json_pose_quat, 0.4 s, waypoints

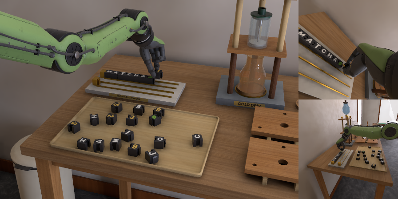R 751 -227 65, 4 -23 -97, 98 18 0, 9, tips 15 30 124, 15 63 125, 6 45 62, -10 43 56. Base. Camera -246 -778 596, 76 44 -49, 50 -87 0
{"arm": {"position": [0.751, -0.227, 0.065], "rotation": [0.089, 0.635, 0.763, -0.077], "gripper": 0.009, "thumb": [0.015, 0.030, 0.124], "index": [0.015, 0.063, 0.125], "middle": [0.006, 0.045, 0.062], "ring": [-0.010, 0.043, 0.056]}, "base": [0.000, 0.000, 0.000]}

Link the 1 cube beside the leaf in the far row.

{"arm": {"position": [0.755, -0.224, 0.063], "rotation": [0.090, 0.633, 0.765, -0.076], "gripper": 0.000, "thumb": [0.016, 0.044, 0.120], "index": [0.017, 0.050, 0.120]}}
